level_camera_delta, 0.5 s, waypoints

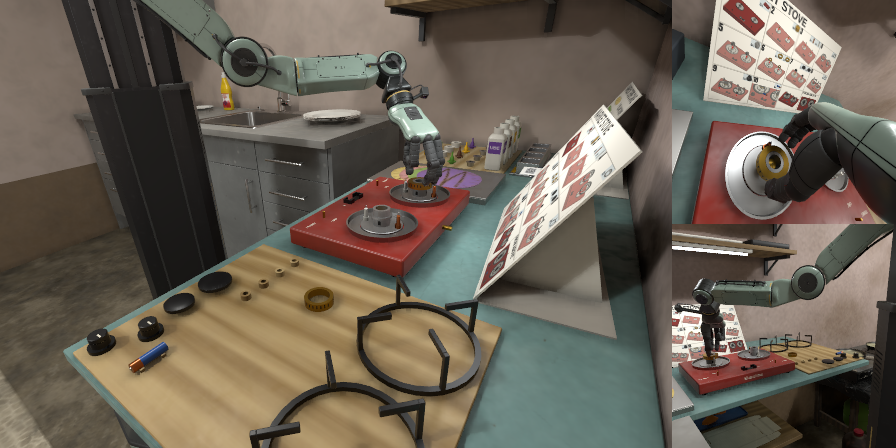R 195 260 823, 1 100 1, 36 1 -93, 67, tips 19 13 149, 30 99 150, 8 99 150, -13 49 80. Base. Camera 373, -2 43 90, 100 4 0

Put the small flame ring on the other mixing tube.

R457482435500469500495t500502500i500497500m500498500r500500500 B500500500
